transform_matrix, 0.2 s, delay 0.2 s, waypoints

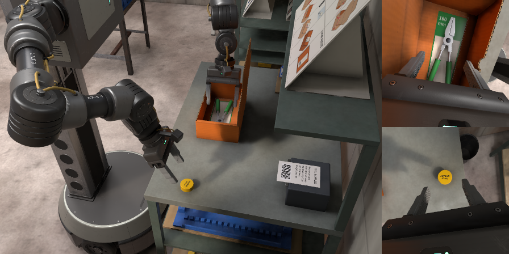R 477 -367 896, 42 2 -91, 4 -100 0, 68. L 543 -22 881, 1 -34 -94, -100 -3 0, 83. Base. Camera 734 -1055 1725, -21 71 -67, 97 25 -4
right matrix: 0.907 0.038 0.419 0.477 0.034 -0.999 0.018 -0.367 0.419 -0.002 -0.908 0.896; gripper: 0.068
left matrix: 0.032 -0.999 0.010 0.543 -0.939 -0.033 -0.342 -0.022 0.342 0.002 -0.940 0.881; gripper: 0.083
base: 0.000 0.000 0.000

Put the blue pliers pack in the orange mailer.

right matrix: 0.907 0.038 0.419 0.477 0.034 -0.999 0.017 -0.366 0.419 -0.001 -0.908 0.895
left matrix: 0.249 -0.962 0.117 0.529 -0.899 -0.274 -0.341 0.031 0.360 -0.021 -0.933 0.935
base: 0.001 0.000 0.000
